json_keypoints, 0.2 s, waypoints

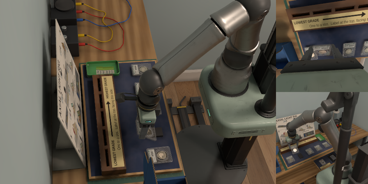R 443 252 930, 7 1 -100, -2 -100 -1, 62. Camera 642 1015 2043, -15 -63 -76, -99 14 7
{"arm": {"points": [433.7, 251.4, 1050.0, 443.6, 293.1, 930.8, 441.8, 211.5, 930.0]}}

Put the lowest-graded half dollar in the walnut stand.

{"arm": {"points": [430.9, 266.0, 1055.2, 458.9, 302.3, 938.7, 457.8, 230.5, 938.2]}}
